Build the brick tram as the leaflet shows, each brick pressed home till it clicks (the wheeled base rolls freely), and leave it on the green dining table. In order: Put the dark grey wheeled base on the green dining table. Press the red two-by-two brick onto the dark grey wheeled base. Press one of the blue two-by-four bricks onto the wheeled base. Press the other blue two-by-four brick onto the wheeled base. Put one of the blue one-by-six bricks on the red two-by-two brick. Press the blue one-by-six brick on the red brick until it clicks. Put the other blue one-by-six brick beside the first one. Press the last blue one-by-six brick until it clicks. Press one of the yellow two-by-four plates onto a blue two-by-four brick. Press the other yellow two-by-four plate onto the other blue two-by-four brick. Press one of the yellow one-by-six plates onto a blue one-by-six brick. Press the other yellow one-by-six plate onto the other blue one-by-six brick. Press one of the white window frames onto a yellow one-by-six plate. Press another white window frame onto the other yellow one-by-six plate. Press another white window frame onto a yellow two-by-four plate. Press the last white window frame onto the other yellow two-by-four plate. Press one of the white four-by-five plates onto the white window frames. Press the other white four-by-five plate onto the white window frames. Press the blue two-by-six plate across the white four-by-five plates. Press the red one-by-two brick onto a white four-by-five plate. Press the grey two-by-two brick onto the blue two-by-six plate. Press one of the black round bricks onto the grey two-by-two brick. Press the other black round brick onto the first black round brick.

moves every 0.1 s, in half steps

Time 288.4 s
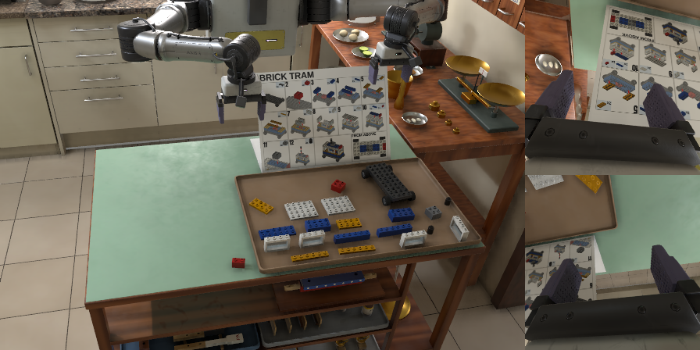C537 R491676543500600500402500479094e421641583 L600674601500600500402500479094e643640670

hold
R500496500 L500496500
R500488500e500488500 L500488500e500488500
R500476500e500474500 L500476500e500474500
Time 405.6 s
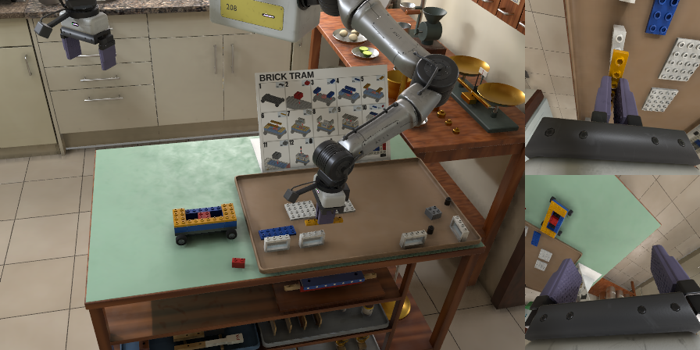C537 R405631528500600500412500547094e377596604 L542715491499600500482500598008e606641534

L388498527
L388498527
L386498525500498503500
L388498524
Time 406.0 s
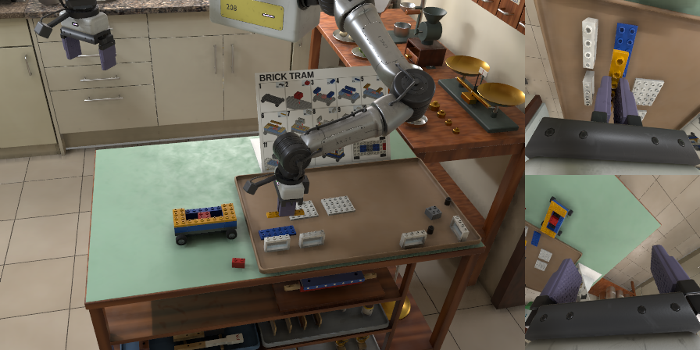C537 R405631528500600500412500547094e377596604 L518714496498600500481500598008e592648528

L389498525
L389498525
L389498525500500503500e410518483
L389498525
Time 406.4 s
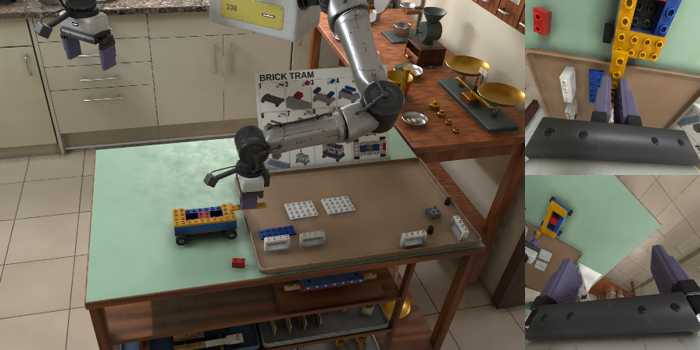C537 R405631528500600500412500547094e377596604 L495714502497600500481500598008e573653524

L389498525
L398502524500498500500
L410506520
L440514513
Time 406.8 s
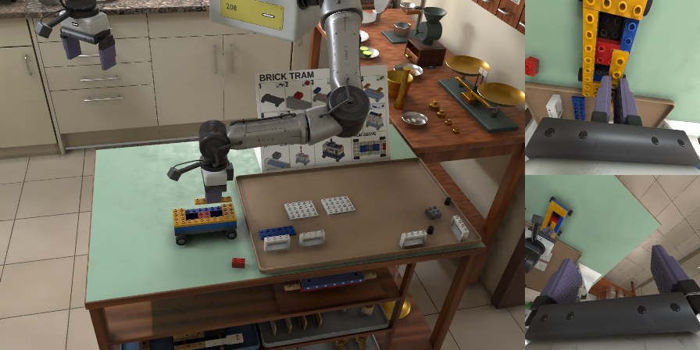C537 R405631528500600500412500547094e377596604 L473714507497600500480500598008e554657524

L466524508500500503500
L488524504
L497516502
L499508498
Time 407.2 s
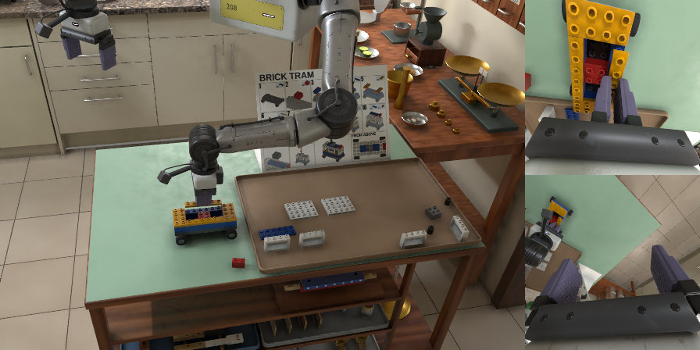C537 R405631528500600500412500547094e377596604 L468719508496600500480499598008e549659525

hold
L500502500
L501502502
hold
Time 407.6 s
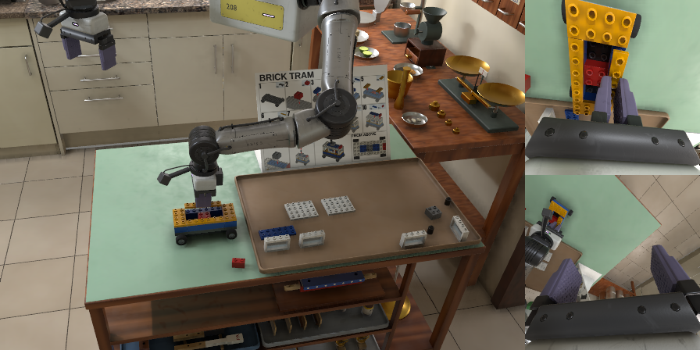C537 R405631528500600500412500547094e377596604 L468719508496600500480499598008e549659525

hold
L500504500
L500510500
L500510500
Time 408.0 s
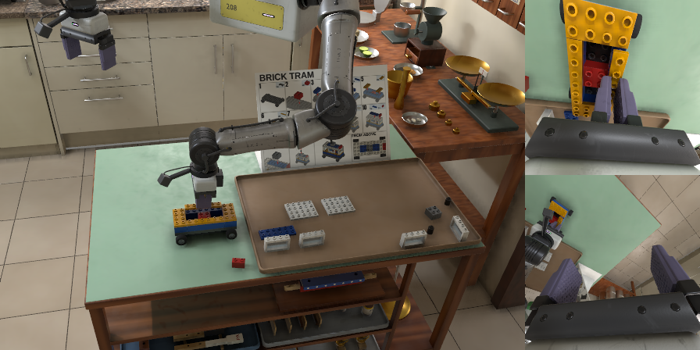C537 R405631528500600500412500547094e377596604 L468721508496600500480499598008e549660526

L500506500
L500504500
L500504500499500498500
L500504500500500497500
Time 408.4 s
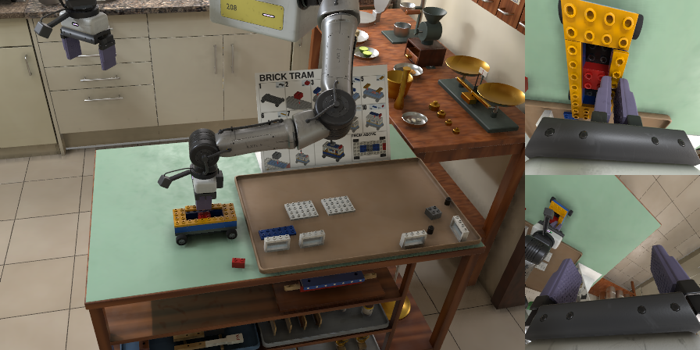C537 R405631528500600500412500547094e377596604 L468722508496600499480500598008e549660526

L500504500501500494500
L500504500501500494500
L500504500501500494500
hold
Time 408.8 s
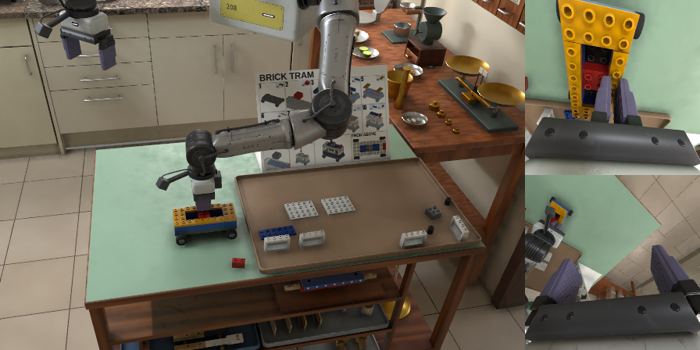C537 R405631528500600500412500547094e377596604 L468722508500600500480500598008e546660526

hold
hold
L502508503
L504514505
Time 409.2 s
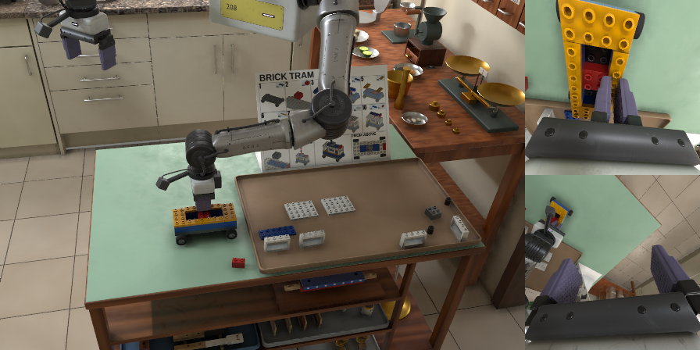C537 R405631528500600500412500547094e377596604 L468722508500600500480500598008e546660526

L505518506
L508520507
L508522507
L506522508
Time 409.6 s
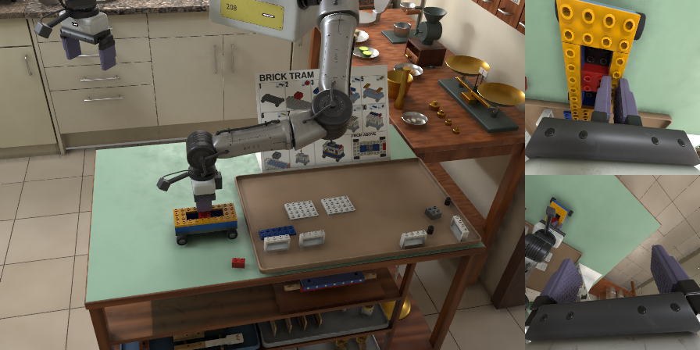C537 R405631528500600500412500547094e377596604 L469723508500600500480500598008e547660526

L504520509
hold
L504514505
L500508503
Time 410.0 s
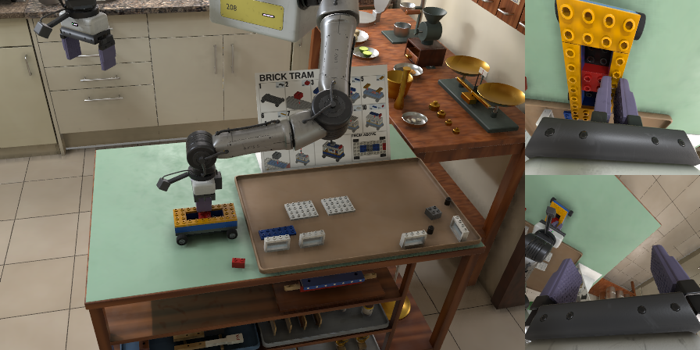C537 R405631528500600500412500547094e377596604 L469723508500600500480500598008e547661526

L498504501
L500500500
L500500500
hold
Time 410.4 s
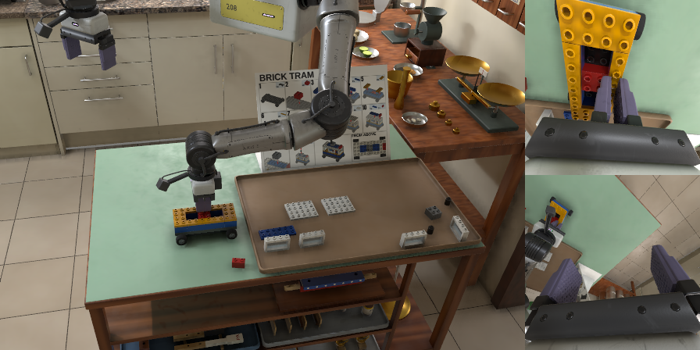C537 R405631528500600500412500547094e377596604 L468723508500600500480500598008e546660526

hold
hold
hold
hold
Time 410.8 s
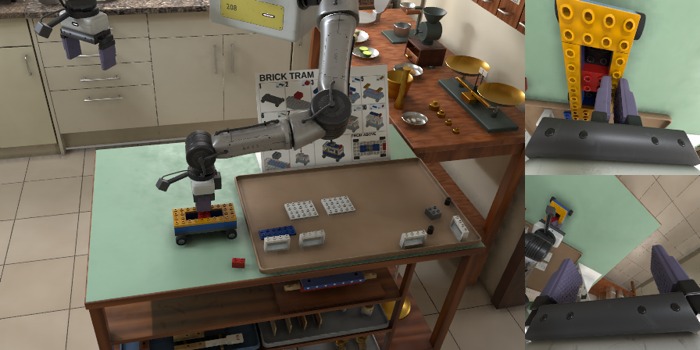C537 R405631528500600500412500547094e377596604 L468723508500600500480500598008e546660526

L500500500500500500523
hold
hold
hold
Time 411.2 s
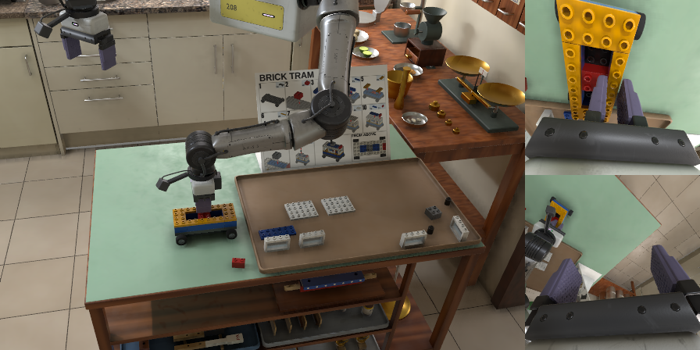C537 R405631528500600500412500547094e377596604 L468723508500600500480500598022e546660526

hold
hold
L502496499
L506482498
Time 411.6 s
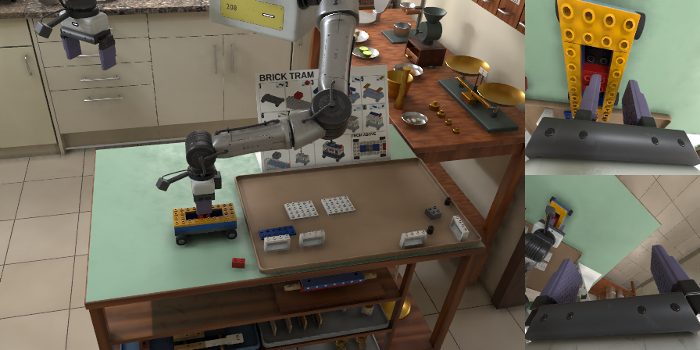C537 R405631528500600500412500547094e377596604 L468722508500600500480500598031e546660526

L515470494
L540470480e541478484
L568478467e561476485
L589486459
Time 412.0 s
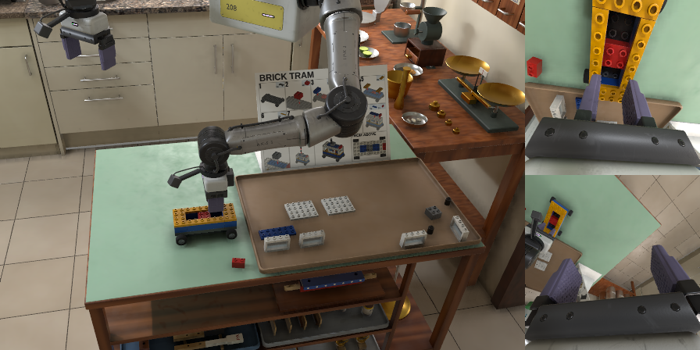C537 R405631528500600500412500547094e377596604 L479716502500600500480500598031e554656523

L593494458
L595500457
L596500455
L596498455500498500500
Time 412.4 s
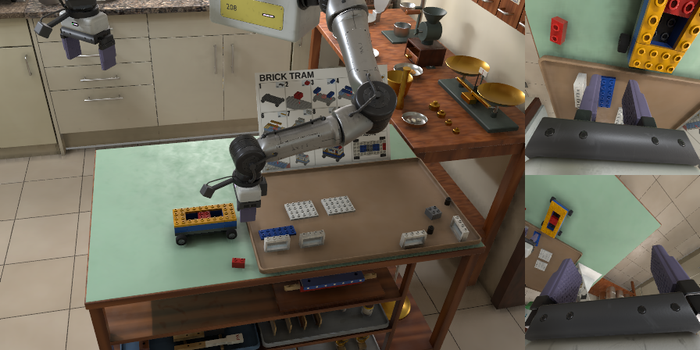C537 R405631528500600500412500547094e377596604 L499716493500600500480500598031e571653523

L594500455
L583510461
L566518468
L541526482
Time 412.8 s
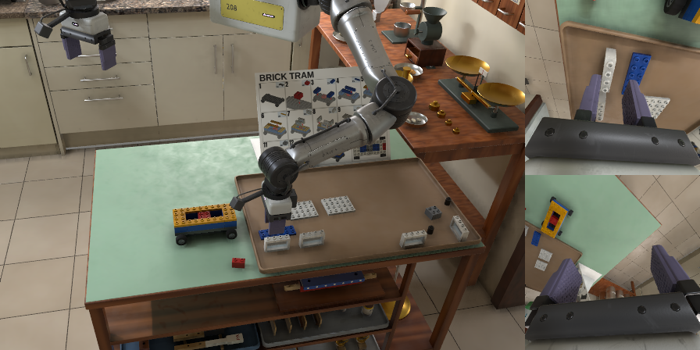C537 R406631528500600500412500547094e377596604 L515718485500600500479500598031e582650525

L518530491
L506520498
L500506500
hold
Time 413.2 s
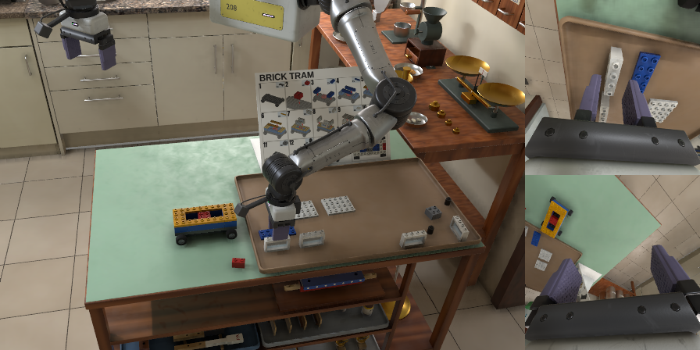C537 R405631528500600500412500547094e377596604 L517722485500600500479500598031e583652526

hold
L499510498e495498496
L499520498
L500526500
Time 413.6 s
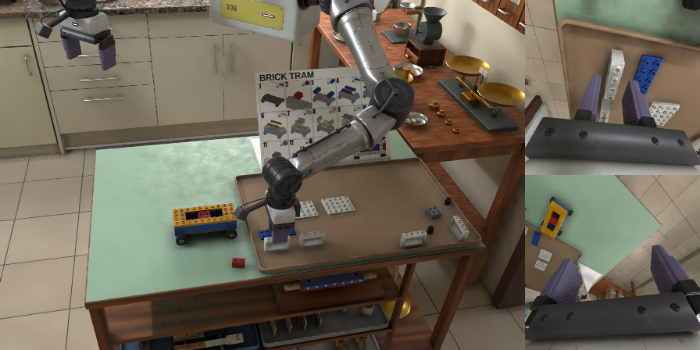C537 R405631528500600500412500547094e377596604 L517724484500600500479500598031e582652526

L500528503
L500526500
L502522499
L500514500
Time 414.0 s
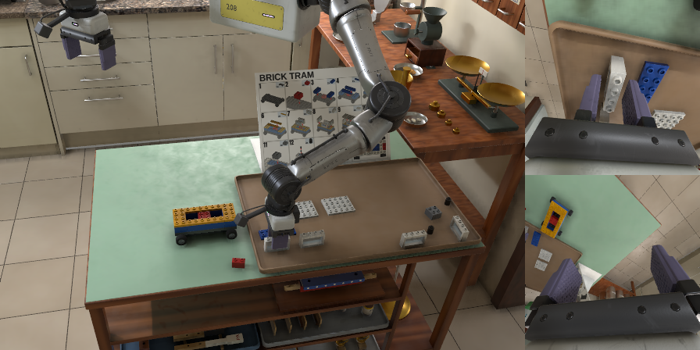C537 R405631528500600500412500547094e377596604 L517730485500600500479500598031e581654527

L500510500
hold
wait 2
L500498500500500500469
hold
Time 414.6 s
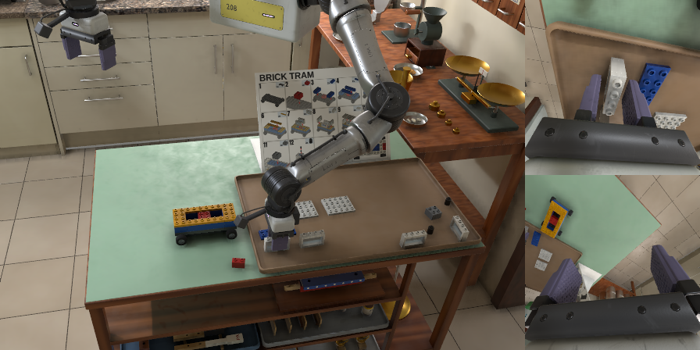C537 R405631528500600500412500547094e377596604 L517730485500600500479500598031e580655527

L500500500
hold
hold
hold
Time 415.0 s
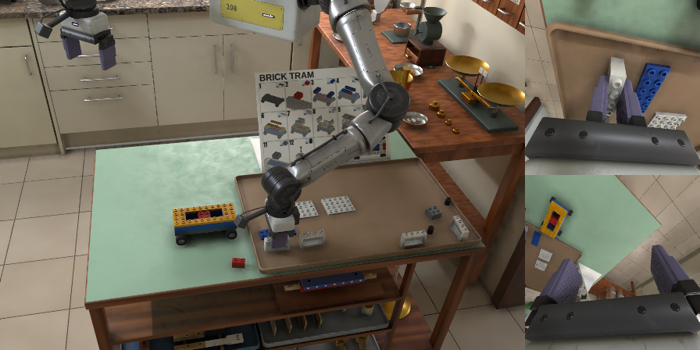C537 R405631528500600500412500547094e377596604 L517730485500600500479500598015e580655527

hold
hold
L498490501
L498472501
L484454502
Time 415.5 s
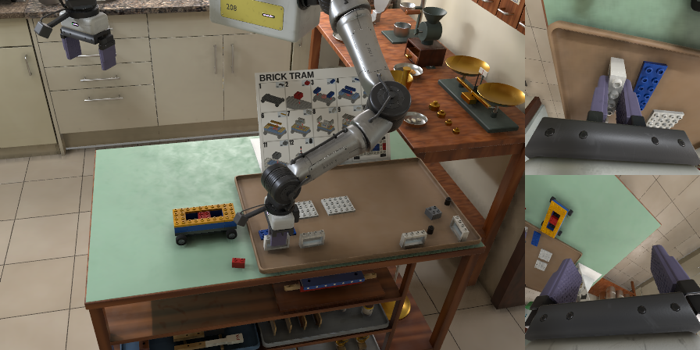C537 R405631528500600500412500547094e377596604 L516728485500600500479500598014e581654527

L460444507
L435446516
L416454521
L405462523
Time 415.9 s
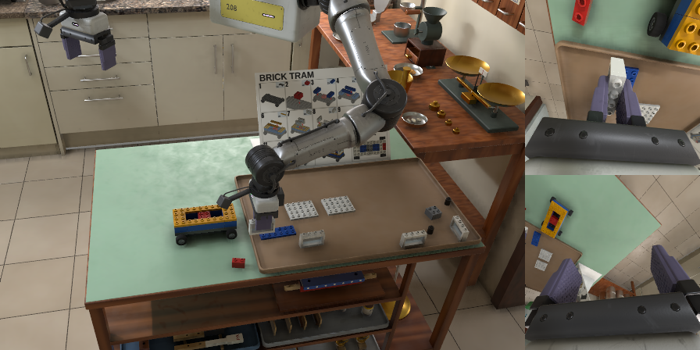C537 R406631528500600500412500547094e377596604 L504717488500600500479500598014e575652524

L402468523e427496482
L402470523
L402472523500502500500
L407480522
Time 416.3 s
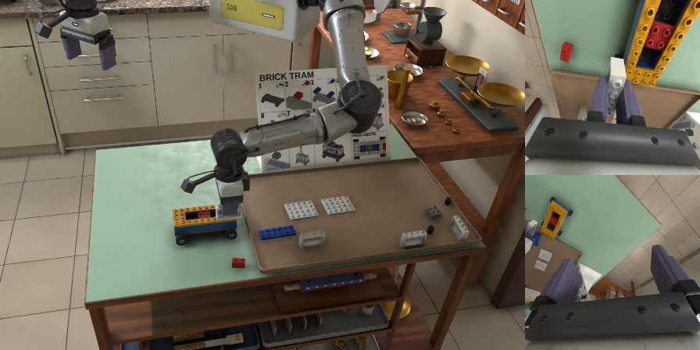C537 R406631528500600500412500547094e377596604 L483710493500600500480500598014e559651521

L420496520
L444514515
L472528509
L491530502
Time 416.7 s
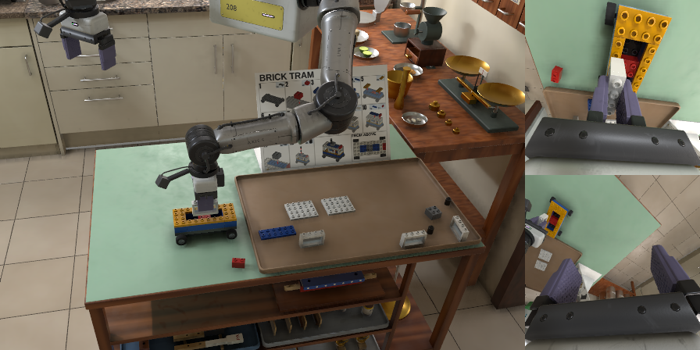C537 R405631528500600500412500547094e377596604 L471712496500600500480500598014e547653522

L500522500
L500512500
L500506500
hold
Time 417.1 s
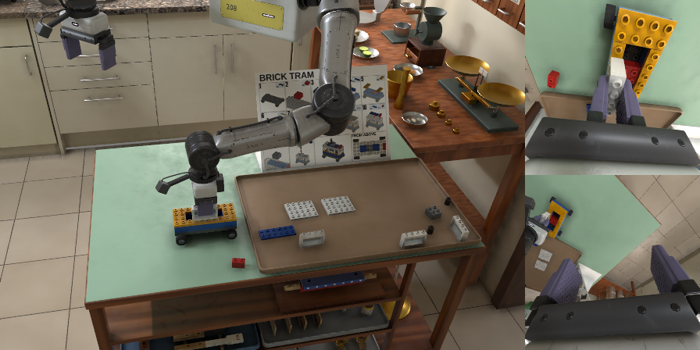C537 R405631528500600500412500547094e377596604 L471715496500600500480500598014e546655523

hold
hold
L500502500
L500504500
L500506500
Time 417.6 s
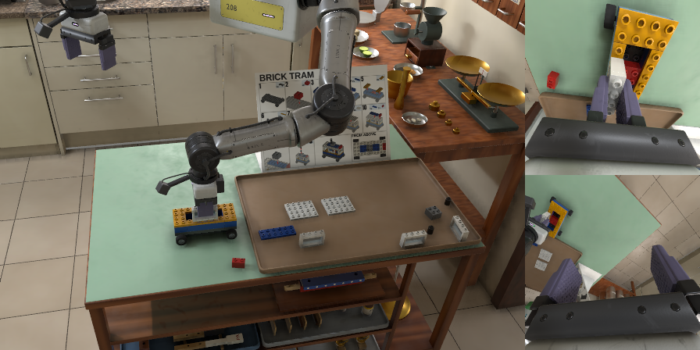C537 R405631528500600500412500547094e377596604 L471716496500600500480500598014e546655523

hold
L501504502
L501506502
hold
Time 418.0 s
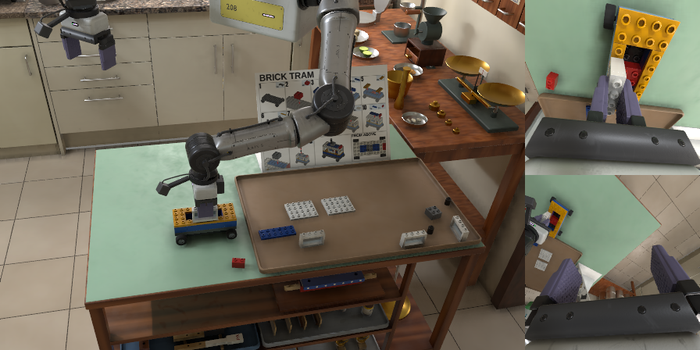C537 R405631528500600500412500547094e377596604 L471717496500600500480500598014e546655523

hold
hold
L502508503
L504512505
L505516506
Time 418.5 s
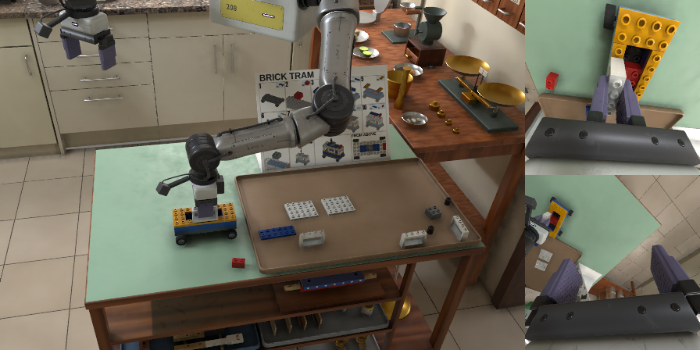C537 R405631528500600500412500547094e377596604 L471717496500600500480500598014e547656523

L505518506502500499500
L503516508
hold
L502510503
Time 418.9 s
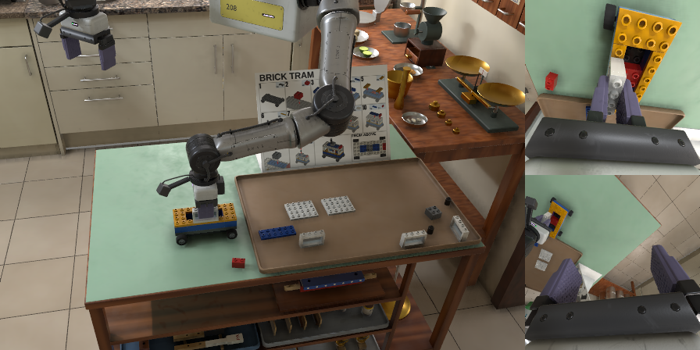C537 R405631528500600500412500547094e377596604 L471717496500600499480501598014e547656523

L501506502
L498504501
L497502500
hold
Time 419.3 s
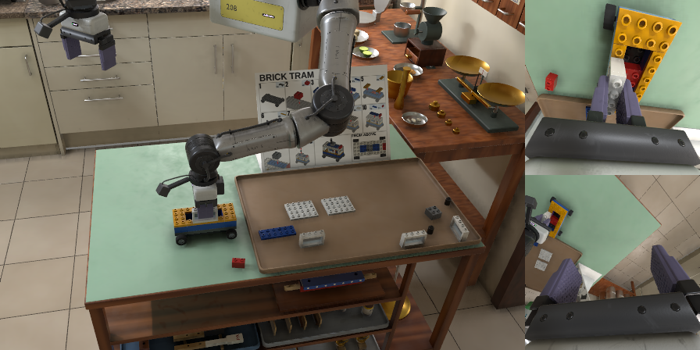C537 R405631528500600500412500547094e377596604 L471717496500600500480500598014e546656523

hold
hold
L503502500500500500517
hold
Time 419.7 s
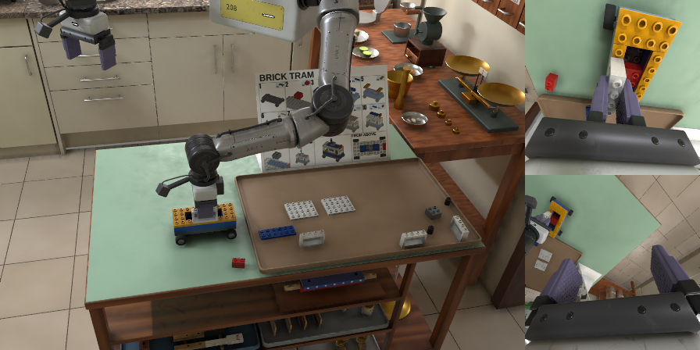C537 R405631528500600500412500547094e377596604 L471717496500600500480500598014e546656523

hold
hold
hold
hold
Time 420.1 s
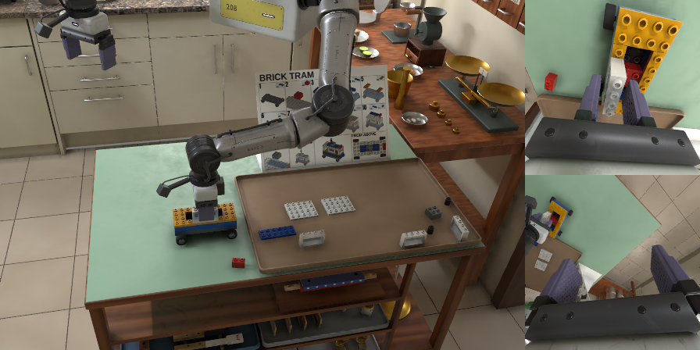C537 R405631528500600500412500547094e377596604 L471718496500600500480500598031e546656523

L499488498
L499470498
L513456498
L538448497e542474483
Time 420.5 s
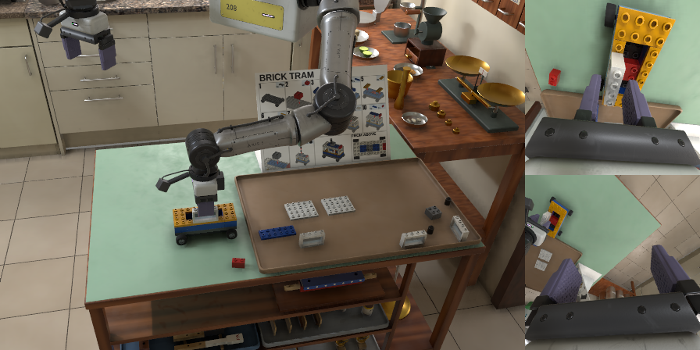C537 R405631528500600500412500547094e377596604 L472712496500600500480500598031e548654522

L565456494502498499500e568474487
L588478491e584482495
L600502490500498500500
L604514492500498500500
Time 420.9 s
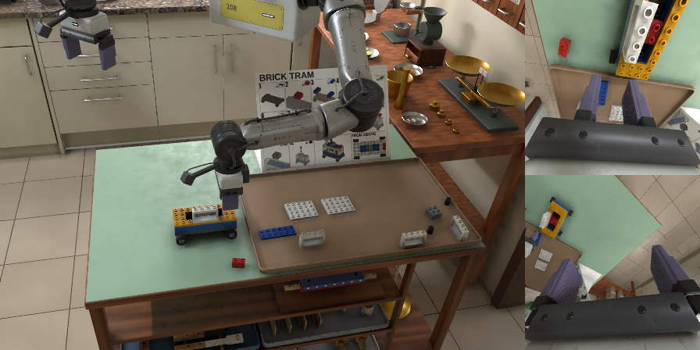C537 R405631528500600500412500547094e377596604 L489707494500600500479500598031e565650521

L603516491
L603518491500498500500
L600518490
L601518492500498500500
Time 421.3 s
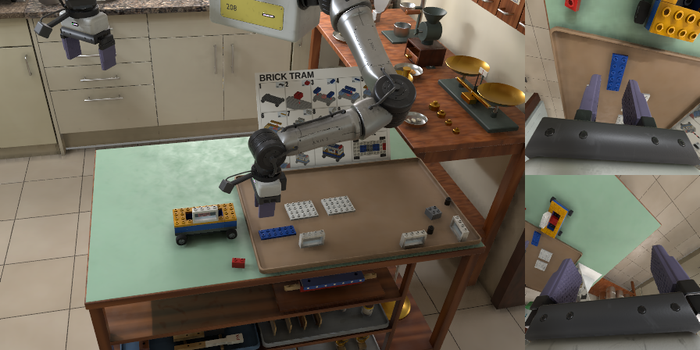C537 R405631528500600500412500547094e377596604 L510711492500600500478500597031e584648525

L600518490501498502500
L602518489
L594522492502498499500
L580528493
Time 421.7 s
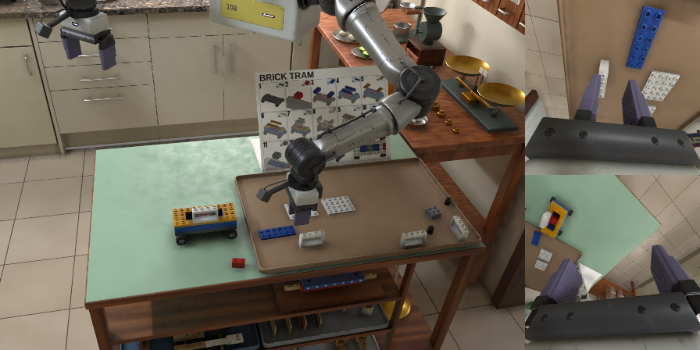C537 R406631528500600500412500547094e377596604 L532715490500600500476500597031e598645531

L555534494500498500500e527492512
L528536497
L509526498
hold
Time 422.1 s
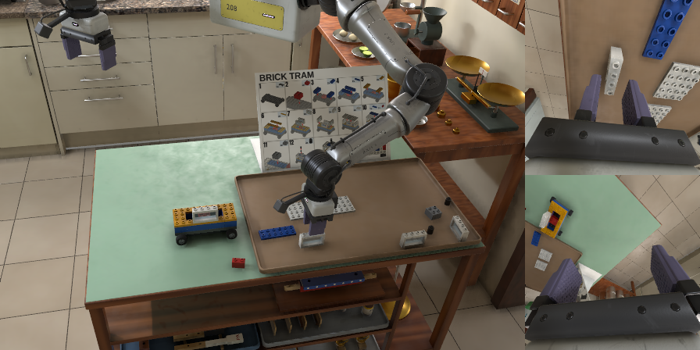C537 R405631528500600500412500547094e377596604 L539722489500600501475499597031e602645532

hold
L500500500
hold
L500506500
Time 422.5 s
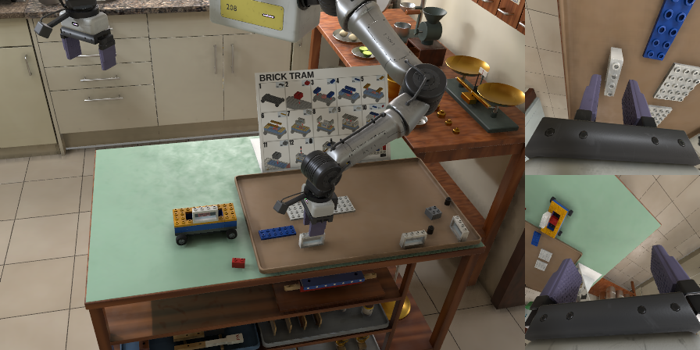C537 R405631528500600500412500547094e377596604 L539722489500600500475500597031e602645532

L500514500
L500524500
L498528501
L500528500
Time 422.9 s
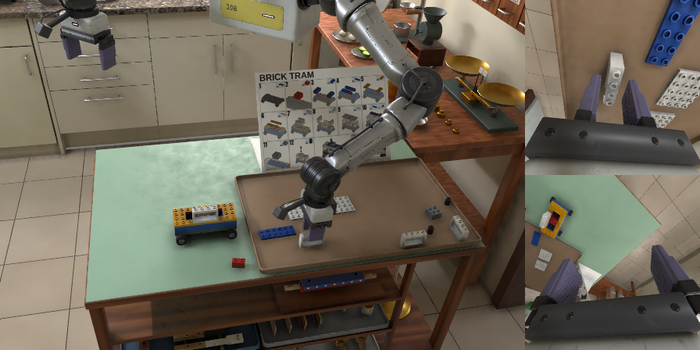C537 R405631528500600500412500547094e377596604 L539727489500600501475499597031e600647533

L500524500
L500518500
L500510500
L500504500
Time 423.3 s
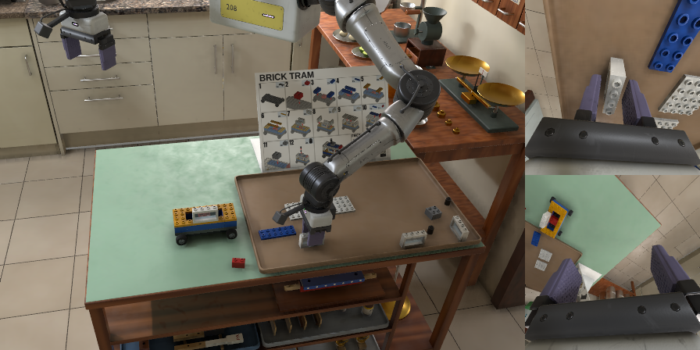C537 R405631528500600500412500547094e377596604 L539730489500600500475500597031e599649533

L500502500
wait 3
L500500500500500500469
hold
hold
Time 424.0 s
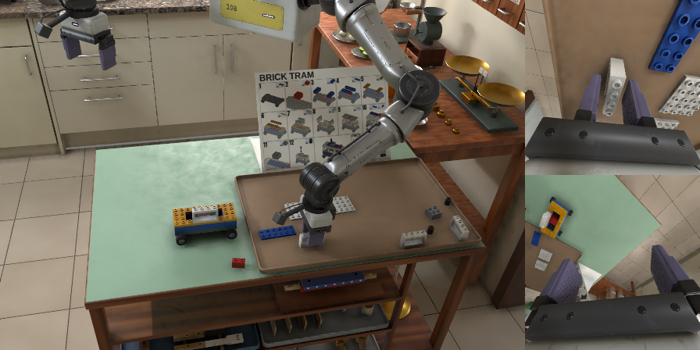C537 R405631528500600500412500547094e377596604 L539730489500600500475500597028e599649533

hold
hold
hold
L498490501
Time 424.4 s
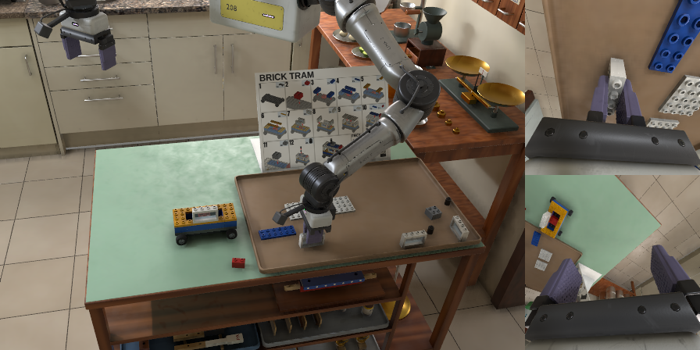C537 R405631528500600500412500547094e377596604 L539730489500600500475500597014e599649533

L494472502
L476456505
L451450512
L426450518500502500500
